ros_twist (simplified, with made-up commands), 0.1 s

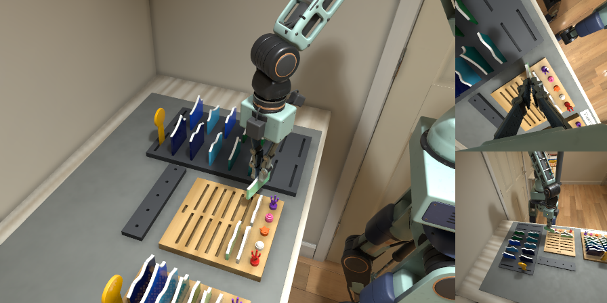R 418 121 123, 0 0 -100, -95 32 0, 5. Base. Camera 308 710 688, 23 -72 -65, -94 -34 4

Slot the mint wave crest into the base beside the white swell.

twist: {linear: {x: 0.035, y: 0.104, z: -0.069}, angular: {x: 0.04, y: -0.02, z: 0.69}}
gripper: {position: 0.000}
cmd_vel: {linear: {x: 0.000, y: 0.000}, angular: {z: 0.00}}
